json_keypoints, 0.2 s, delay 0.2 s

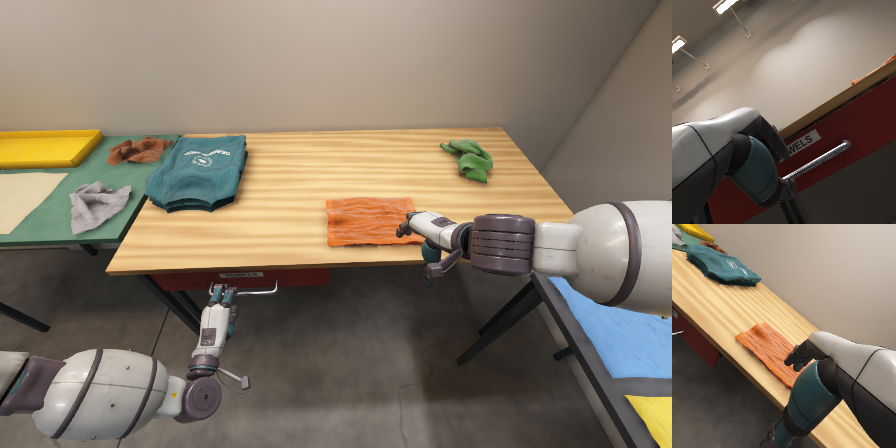R 537 -189 957, 10 3 -99, 95 28 10, 119, tips 22 -12 152, 30 128 154, 6 128 155. L 520 299 749, 82 3 -58, -57 -4 -82, 33, tips 22 -32 153, 30 -85 154, 6 -86 154. Base. Head 0 49. Camera 159 0 1498, 66 0 -75, 0 -100 0
{"right": {"points": [524.9, -191.8, 1075.9, 470.4, -208.4, 949.5, 602.9, -168.9, 963.6], "thumb": [21.6, -11.9, 152.4], "index": [30.1, 127.5, 154.0], "middle": [5.9, 128.4, 154.9]}, "left": {"points": [421.7, 294.5, 818.4, 504.5, 297.6, 727.7, 534.9, 299.7, 770.9], "thumb": [21.6, -32.3, 152.6], "index": [29.8, -85.0, 154.1], "middle": [6.1, -86.2, 153.9]}, "base": [0.0, 0.0, 0.000], "head": [0.000, 0.851]}

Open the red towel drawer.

{"right": {"points": [524.7, -191.8, 1076.0, 470.5, -208.3, 949.6, 602.5, -168.9, 963.7], "thumb": [21.5, -12.0, 152.3], "index": [30.1, 127.6, 154.0], "middle": [5.8, 128.1, 155.2]}, "left": {"points": [430.8, 294.5, 812.9, 512.6, 297.5, 720.8, 545.0, 299.8, 766.7], "thumb": [21.6, -29.6, 153.0], "index": [29.8, -86.5, 154.3], "middle": [6.1, -86.8, 154.1]}, "base": [0.0, -0.1, 0.000]}
